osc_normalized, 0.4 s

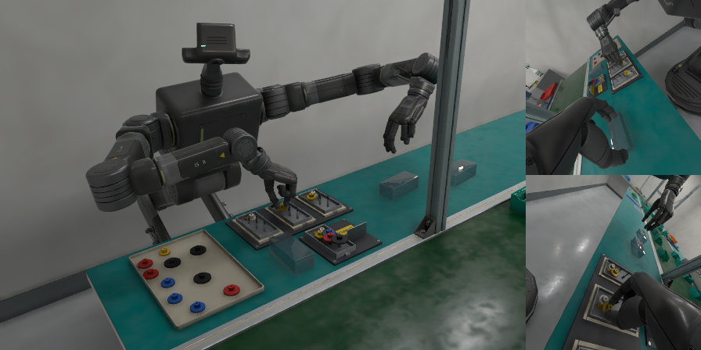R 444 11 35, 0 0 -100, 17 98 0, 1, tips 15 36 125, 16 59 126, 6 44 68, -10 41 60, -21 40 54. L 502 380 121, 0 0 -100, -17 99 0, 59, tips 15 -10 125, 24 -84 125, 6 -84 125, -10 -40 66, -21 -39 60. Base. Camera 1400 -604 661, -78 46 -43, 54 84 -7

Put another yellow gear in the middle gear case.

[0.000, 0.000, 0.000, 0.000, 0.000, 0.000, 0.77, -0.001, -0.051, -0.006, -0.006, 0.031, 0.000, 0.001, -0.005, 0.017, 0.001, -0.008, 0.021, -0.003, 0.000, 0.012, 0.000, 0.000, 0.000, 0.000, 0.000, 0.000, -0.25, 0.000, 0.000, 0.000, 0.000, 0.000, 0.000, 0.000, 0.000, 0.000, 0.000, 0.000, 0.000, 0.000, 0.000, 0.000, 0.000, 0.000, 0.000]
